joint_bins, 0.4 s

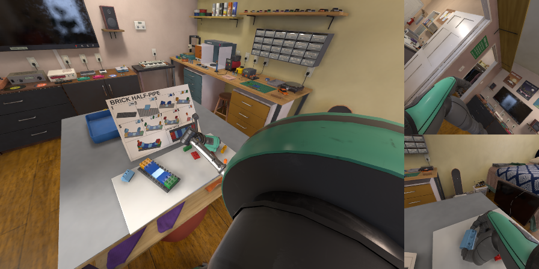R joints 9 25 9 89 -28 -101 138, 394 -574 27, 35 -49 -80, -81 -59 1, 29, tips 15 16 124, 15 77 126, 6 44 74, -10 40 66, -22 39 60. L joints -24 12 81 143 95 -53 50, 281 449 426, 84 -54 -2, -53 -82 -22, 96, tips 15 12 123, 21 -106 124, 4 -106 125, -13 -107 122, -28 -104 102. Torso joints 324. Base. Head -51 36. Camera 77 -68 553, 48 -63 -62, -78 -63 4

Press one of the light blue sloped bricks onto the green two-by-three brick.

128 128 128 128 128 128 128 30 129 144 125 130 111 124 128 128 125 128 128 125 129 128 125 128 128 128 128 128 128 128 255 128 128 128 128 128 128 128 128 128 128 128 128 128 128 128 128 128 128 128 128 128
